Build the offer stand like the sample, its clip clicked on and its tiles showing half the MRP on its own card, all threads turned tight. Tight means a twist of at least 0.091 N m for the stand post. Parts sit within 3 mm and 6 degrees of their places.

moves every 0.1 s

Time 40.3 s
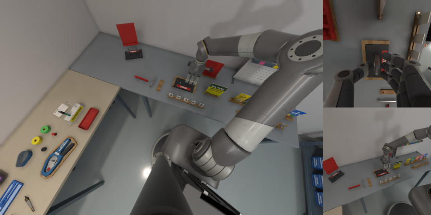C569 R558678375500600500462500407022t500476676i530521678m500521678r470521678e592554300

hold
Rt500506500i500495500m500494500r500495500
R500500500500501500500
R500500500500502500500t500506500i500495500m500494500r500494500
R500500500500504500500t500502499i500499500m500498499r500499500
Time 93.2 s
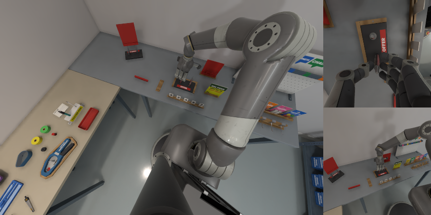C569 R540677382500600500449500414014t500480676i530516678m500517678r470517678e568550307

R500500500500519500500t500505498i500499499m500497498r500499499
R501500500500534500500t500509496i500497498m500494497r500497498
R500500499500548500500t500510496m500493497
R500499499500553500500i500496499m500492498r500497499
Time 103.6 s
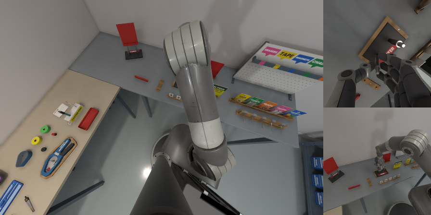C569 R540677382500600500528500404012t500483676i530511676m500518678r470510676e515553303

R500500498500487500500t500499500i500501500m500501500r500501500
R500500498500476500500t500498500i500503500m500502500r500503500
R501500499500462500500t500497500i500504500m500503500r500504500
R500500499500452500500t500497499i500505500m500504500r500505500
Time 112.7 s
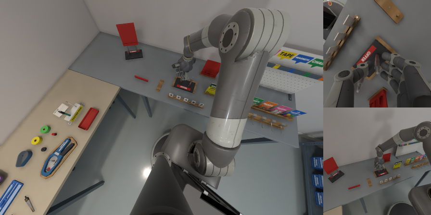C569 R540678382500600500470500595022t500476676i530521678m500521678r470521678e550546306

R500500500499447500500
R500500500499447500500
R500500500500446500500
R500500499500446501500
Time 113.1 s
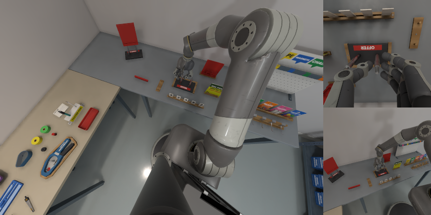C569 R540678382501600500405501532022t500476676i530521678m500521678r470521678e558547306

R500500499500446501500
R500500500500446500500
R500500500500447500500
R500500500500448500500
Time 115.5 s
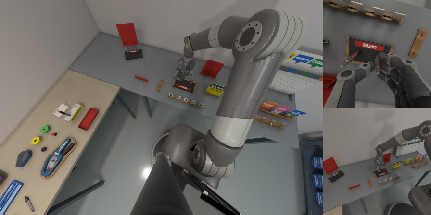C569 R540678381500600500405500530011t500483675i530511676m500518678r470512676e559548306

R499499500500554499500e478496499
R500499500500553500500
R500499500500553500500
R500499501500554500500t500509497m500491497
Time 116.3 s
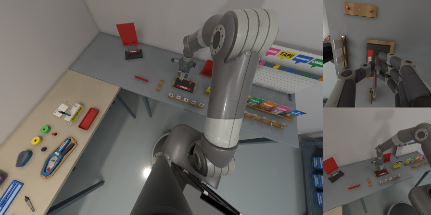C569 R539678381500600500539500592011t500483675i530511676m500518678r470512676e543546305

R501499500500554500500
R501500500500554500500m500490497
R501500500500554499500
R501500500500554499500
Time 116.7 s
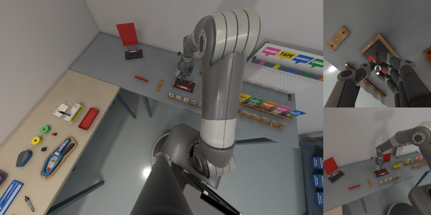C569 R539678382500600500595500533011t500483675i530510676m500518678r470511676e535547305

R501500500500553500500
R502500499500554500500
R502500499500554500500
R501500499500554500500
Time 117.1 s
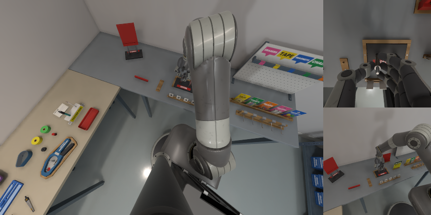C569 R540678382500600500588500452011t500483675i530510676m500517678r470511676e526549304

R501500499500553500500t500510496
R501500499499548500500
R501500498499539500500
R500500498500523499500
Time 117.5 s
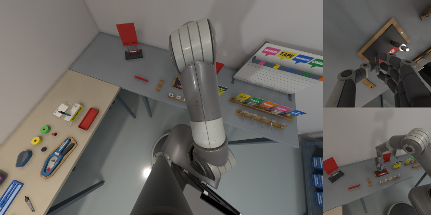C569 R540678382500600500539500408011t500483675i530510676m500517678r470511676e518552304

R500500498
hold
hold
Rt500505498m500495498
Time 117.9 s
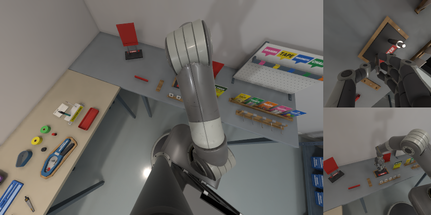C569 R540678382500600500527500404011t500483675i530510676m500517678r470511676e516553304

R500500498500496500500t500499500m500499500
R500500498500487500500t500498500i500502500m500501500r500502500
R500500499499476500500t500497500i500503500m500503500r500503500
R500500499499463501500t500497500i500505500m500504500r500505500
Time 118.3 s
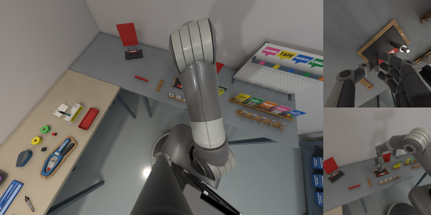C569 R540678382501600499551499414016t500480676i530512676m500519678r470513676e519552304

R500500499500452501500t500497500
R501500499500447500500i500504501
R500500500500447500500i500505501r500503501
R500500501500447501500t500499500i500505501r500504502
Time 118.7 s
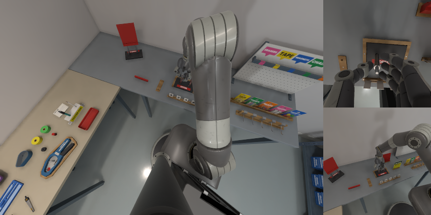C569 R540678381500600500595499468021t500477676i530517677m500522679r470517676e528549305

R500499500500447501500t500499500i500504501r500504502
R500499500500447500500i500503501r500503501
R500500499500447500500
R500500500500447500500
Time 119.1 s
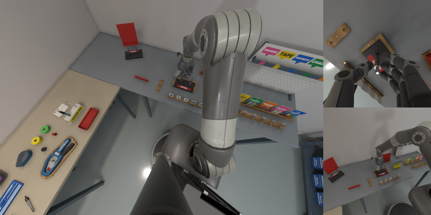C569 R540678381501600500582500557022t500477676i530521678m500522679r470521678e537547305

R501500500500447501500r500501500
R500500500500447501500
R500500500500447500500
R500499500500447500500
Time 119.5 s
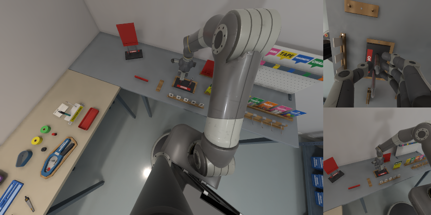C569 R540678382500600500514500599022t500477676i530521678m500522679r470521678e545546305

R500499500499447500500
R500500500499447500500
R500501500500447500500
R500500500500447501500
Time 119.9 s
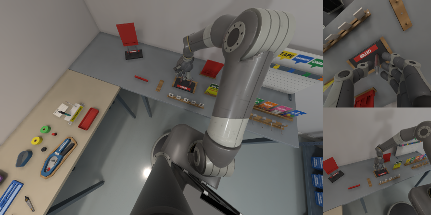C569 R540678382500600500437500578022t500477676i530521678m500522679r470522678e553547306

R501500499500447501500
R501500500500447500500
R500500500500447500500
R499500500500447500500e512503501
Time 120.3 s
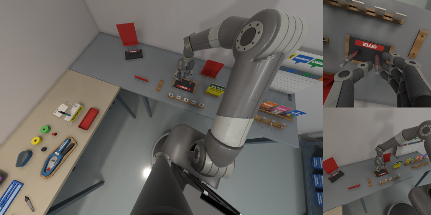C569 R540678382500600500400500506022t500477676i530521678m500522679r470522678e561548307

R500500500500447500500
R500500499500447500500
R501500500500448500500
R501500500499453500500
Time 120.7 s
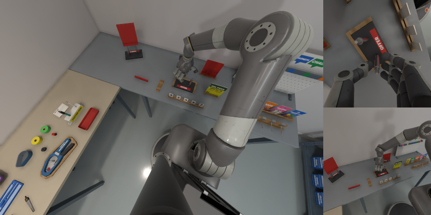C569 R540678382500600500426500432022t500477676i530521678m500522679r470522678e567550307

R500500500500461500500
R499500500500477500500
hold
hold
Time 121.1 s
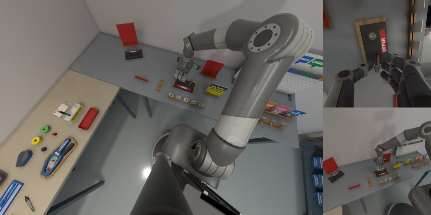C569 R540678382500600500449500414022t500477676i530521678m500522679r470522678e570551308

hold
R500500500500501500500t500505500i500495500m500494499r500495500
R500500500500502500500
R500500500500504500500t500505500i500495500m500494500r500495500
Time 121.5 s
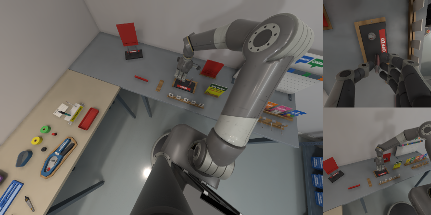C569 R540678382500600500447500415014t500480676i530517678m500518678r470518678e570551308

R500500499500506500500t500501500i500499500m500499500r500499500
R500499499500511500500t500505498i500499499m500498499r500499499
R500500500500519500500t500509496i500497498m500495497r500497498
R500500500500534500500t500511495i500496498m500494497r500496498
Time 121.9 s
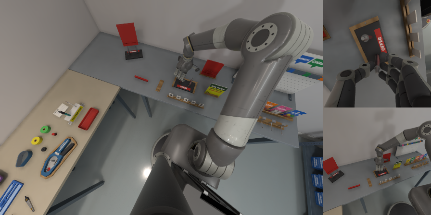C569 R540678382500600499427500431012t500482675i530515677m500517678r470515677e568551307

R500499499500547500500
R500499499500552500500t500509497i500497500r500497500
R500499499500553500500m500493498
R499499499500553500500r500499500
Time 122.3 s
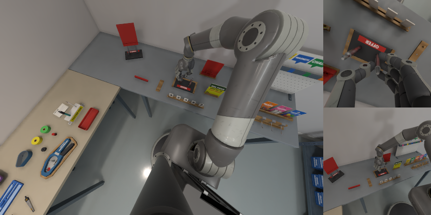C569 R540678381500600499400500504011t500483675i530512676m500518678r470512676e562549307

R499499500500553499500t500509497m500492498r500499500
R499499500500552499500i500499500m500491498
R499499500501552500500r500499500
R500500500501553500500
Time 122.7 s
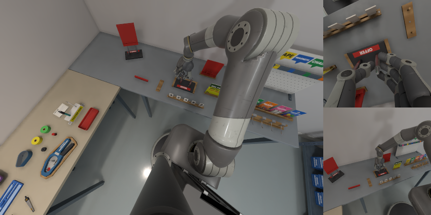C569 R540678381500600500434500575011t500483675i530511676m500518678r470511676e555547306

R500500500500553500500t500510496i500499500m500491497r500499500
R500500501500553500500
R500500501500553499500
R500500500500553499500
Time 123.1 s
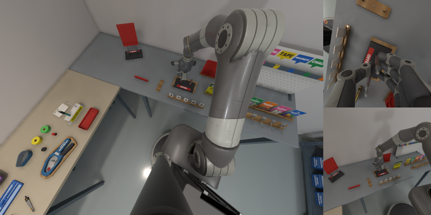C569 R539678381500600500511500599011t500483675i530510676m500517678r470510676e547546306

R500500501500553500500
R501500501500553500500t500509497
R501500500500552500500t500508497
R501500500500552500500
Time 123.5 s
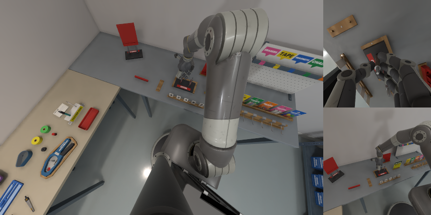C569 R540678381500600500580500560011t500483676i530510676m500517678r470510676e539547305

R501500500500553500500i500501500r500501500
R501500500500553499500t500507497m500492497
R501500501500552499500
R501500502500547500500
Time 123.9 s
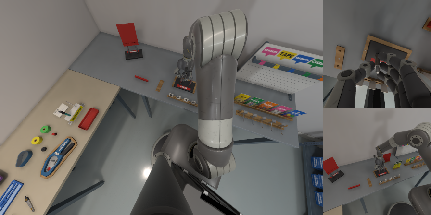C569 R540678381500600500600500494011t500483676i530511676m500517678r470511676e531548305

R501500501500539500500t500509497i500499500m500491497r500499500
R501500500500523500500t500510496
hold
Rm500490497
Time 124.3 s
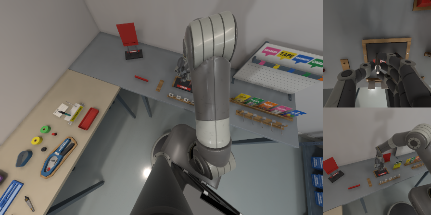C569 R539678382500600500590500457011t500483675i530510676m500518678r470510676e527549304

R502500500t500508497
R502500500500500499500t500511496i500499500m500489497r500499500
Rt500521490i500494497m500484494r500494497
R502500500500501500500t500530484i500488495m500479491r500488495
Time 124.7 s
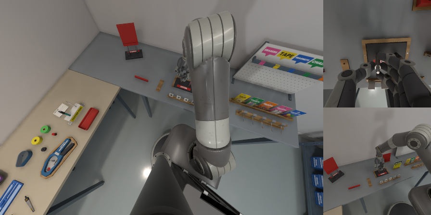C569 R539678382500600500590500457010t500484675i530508676m500517679r470509676e527549304

R502500500500504500500i500490495m500478490
R503500500500507500500t500529484i500493497m500476490
R504500500500512500500m500474490r500497499
R505500500500518500500
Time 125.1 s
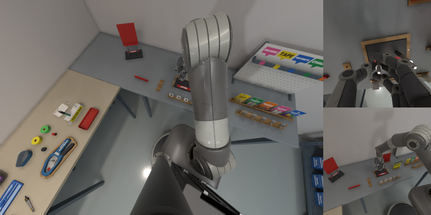C569 R539678382500600500582500443009t500487675i530498671m500519679r470498671e525549304

R505500500500523500500m500473489
R505500499500525500500
R505500499500526500500
R505500498500525500500
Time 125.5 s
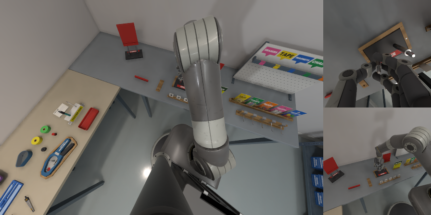C569 R539678382500600500555500417009t500487675i530497671m500519679r470498671e521551304

R506500498500519500500
R506499498500513500500
R506499498500507500500
Rt500526486
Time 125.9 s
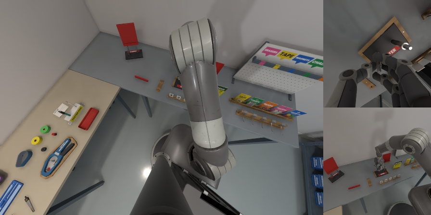C569 R539679382500600500541500409008t500488674i530497671m500519679r470498671e519552304

R507499498m500472488
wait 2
R507499498500501499500t500514494m500485495
Rt500501500m500499500
R506499498500501500500t500499500i500502500m500501500r500502500
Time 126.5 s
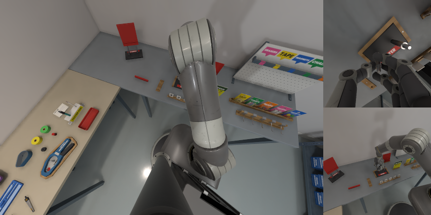C569 R539678382500600500539500408011t500486675i530497671m500520679r470498671e519552304

R506500498500501500500t500498499i500503500m500503499r500503500
R505501498500501500500t500498499i500505501m500504500r500505501
R501499498500501500500t500494499i500513503m500507500r500513503
R501490498500499500500t500493500i500517505m500503500r500516505
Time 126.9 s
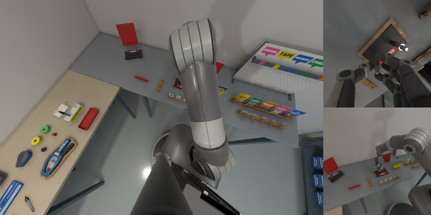C569 R540678382500600500537500407022t500480675i530506673m500525679r470507673e519552304

R501480499t500493500i500516505m500499499r500515505
R500472500500497500500t500497501i500511504r500511504
R500470500i500507502r500507502
R501475500i500504501
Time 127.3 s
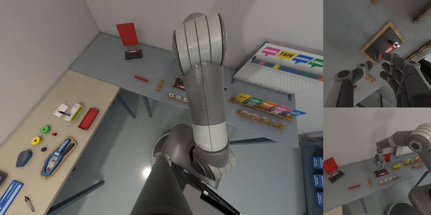C569 R540665382500600500540500408025t500475676i530520677m500523678r470520678e520547299

R501482500m500499500
R500491500r500501500
hold
Rr500501500
hold
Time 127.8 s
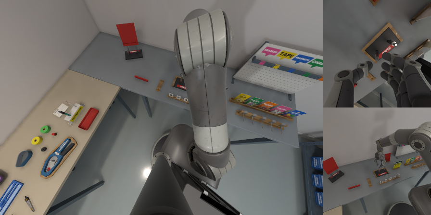C569 R540662382500600500540500408024t500475676i530522678m500522678r470522678e521545297

R502500501500497500500t500496500i500505501m500504500r500505500
R510498504500483500500t500488500i500513501m500512500r500513500
R519496507500467500500t500480500i500521500m500520500r500520500
R525495509500458500500t500474500i500525500m500525500r500525500
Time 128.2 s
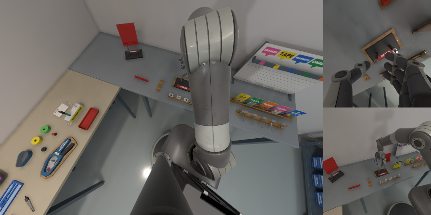C569 R544661383500600500563500422044t500466676i530533678m500533678r470533678e525545299

R526495509500455500500t500472500i500527500m500527500r500526500
R526495509500454500500t500471500i500527500m500527500r500527500
R526494509500454500500t500473500i500526500m500526500r500526500
R527494509500454500500t500470499i500522500m500527500r500525500
